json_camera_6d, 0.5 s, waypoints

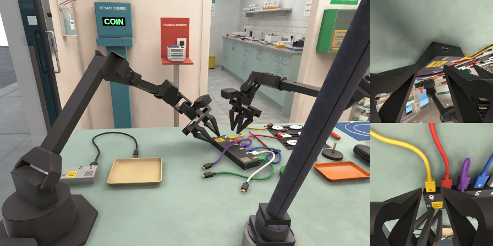R 190 23 927, -33 92 23, 40 35 -85, 30. L 109 51 892, 72 70 -2, 56 -56 61, 40. Camera 426, 1 -92 -38
{"right": {"position": [0.190, 0.023, 0.927], "rotation": [0.855, 0.194, 0.481, 0.397, 0.354, -0.847], "gripper": 0.030}, "left": {"position": [0.109, 0.051, 0.892], "rotation": [-0.419, 0.450, 0.788, 0.558, -0.557, 0.615], "gripper": 0.040}}

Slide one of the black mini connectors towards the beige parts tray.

{"right": {"position": [0.240, -0.033, 0.883], "rotation": [0.851, 0.196, 0.487, 0.400, 0.360, -0.843], "gripper": 0.065}, "left": {"position": [0.091, 0.026, 0.830], "rotation": [-0.743, 0.457, 0.489, 0.182, -0.565, 0.805], "gripper": 0.030}}
